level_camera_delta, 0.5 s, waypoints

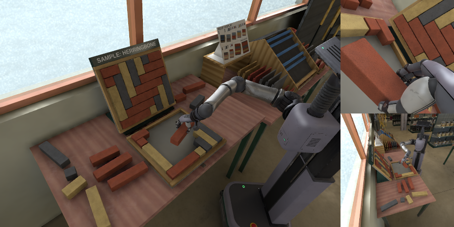R 116 803 778, 1 100 0, -85 1 52, 43, tips 12 12 105, 18 67 106, 3 67 105, -10 67 102. Base. Camera 1720, 4 66 75, 100 -6 0

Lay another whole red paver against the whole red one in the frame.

R493499411499532501485t501531491i500482497m500490498r500496499
